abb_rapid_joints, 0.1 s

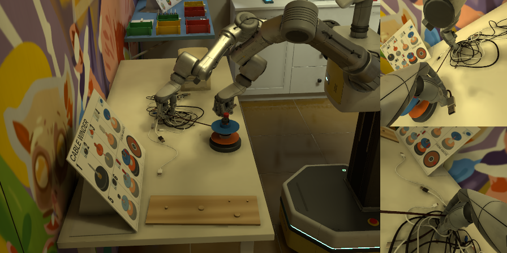R joints 101 20 -101 63 89 -40 42, 814 91 34, 0 0 -100, 87 49 0, 0, tips 19 47 122, 20 56 124, 7 48 68, -11 47 60. L joints 125 49 -122 112 -105 58 -68, 585 138 56, 2 -1 -100, -94 -34 -2, 0, tips 19 -49 123, 19 -61 124, 7 -49 68, -11 -46 60. Torso joints 480. Base. Camera 708 1553 838, 1 -86 -50, -100 1 -3
T_ROB_R: MoveAbsJ [100.6,19.8,-101.1,62.5,88.5,-39.7,41.8], vmax, fine, tool0;
T_ROB_R: g_MoveTo 0.0;
T_ROB_R: Set_thumb [19.1,47.0,122.2];
T_ROB_R: Set_index [19.6,56.0,124.0];
T_ROB_R: Set_middle [6.9,48.3,68.0];
T_ROB_R: Set_ring [-11.1,47.0,60.0];
T_ROB_L: MoveAbsJ [124.5,48.7,-122.4,112.5,-105.0,57.7,-68.0], vmax, fine, tool0;
T_ROB_L: g_MoveTo 0.0;
T_ROB_L: Set_thumb [19.2,-48.5,123.2];
T_ROB_L: Set_index [18.9,-60.9,124.2];
T_ROB_L: Set_middle [6.9,-48.5,67.7];
T_ROB_L: Set_ring [-10.9,-46.2,60.2];
Set_torso [479.7];
Set_base [0.0,0.0,0.0];

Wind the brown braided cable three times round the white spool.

T_ROB_R: MoveAbsJ [100.6,19.9,-101.0,62.5,88.6,-39.7,41.7], vmax, fine, tool0;
T_ROB_R: Set_thumb [22.8,73.8,106.9];
T_ROB_R: Set_index [25.3,30.2,105.4];
T_ROB_R: Set_ring [-11.0,47.1,60.0];
T_ROB_L: MoveAbsJ [124.4,47.6,-123.8,119.0,-106.7,61.9,-55.7], vmax, fine, tool0;
T_ROB_L: g_MoveTo 0.2;
T_ROB_L: Set_thumb [23.2,-76.5,105.1];
T_ROB_L: Set_index [24.9,-34.8,106.3];
T_ROB_L: Set_middle [6.9,-48.1,68.1];
T_ROB_L: Set_ring [-10.8,-45.5,60.8];
Set_torso [478.6];
